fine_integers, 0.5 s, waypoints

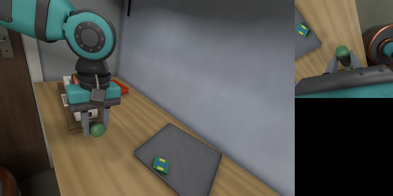R 610 -146 134, 1 -5 -100, -98 -21 0, 35. Camera 584 -435 389, 43 78 -45, 90 -39 19
60993,-14631,13395,24176,-19576,650,3496

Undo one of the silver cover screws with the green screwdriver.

60538,-12628,14544,24090,-19677,629,3290
